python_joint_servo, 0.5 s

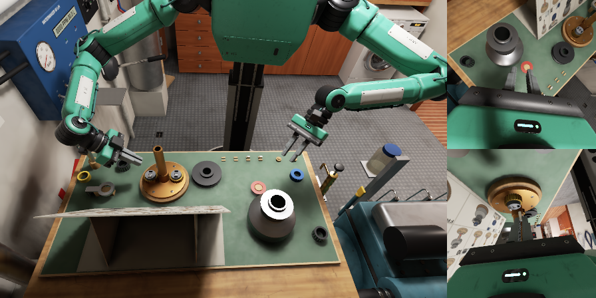R joints 20 60 -28 92 -72 82 -87, 501 -362 1024, -10 71 -70, -99 -13 0, 5. L joints 63 57 -87 135 -141 55 45, 475 129 1095, 47 -44 -77, -68 -74 0, 22. Torso joints 835. Base. Camera 980 -78 1685, -65 0 -76, -7 100 6
right.servo_j([0.349, 1.050, -0.496, 1.609, -1.261, 1.423, -1.524])
right.gripper.move(0.005)
left.servo_j([1.093, 1.003, -1.518, 2.351, -2.469, 0.955, 0.782])
left.gripper.move(0.022)
torso.move(0.835)
base.move(0.000, 0.000, 0.000)

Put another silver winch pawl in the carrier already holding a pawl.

right.servo_j([0.353, 1.025, -0.512, 1.593, -1.287, 1.410, -1.528])
right.gripper.move(0.000)
